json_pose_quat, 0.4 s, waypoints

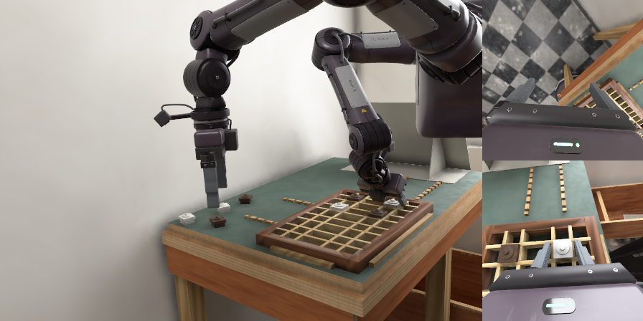R 198 -121 68, -25 -68 -69, -94 34 0, 47. L 477 374 236, 0 0 -100, 31 -95 0, 110. Base. Camera 128 1055 462, 39 -89 -22, -92 -38 -8
{"right": {"position": [0.198, -0.121, 0.068], "rotation": [0.324, 0.527, -0.753, 0.225], "gripper": 0.047}, "left": {"position": [0.477, 0.374, 0.236], "rotation": [0.001, 0.987, 0.158, -0.002], "gripper": 0.110}, "base": [0.000, 0.000, 0.000]}

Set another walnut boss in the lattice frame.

{"right": {"position": [0.198, -0.121, 0.078], "gripper": 0.049}, "left": {"position": [0.477, 0.373, 0.236], "rotation": [0.000, 0.987, 0.158, -0.002]}}
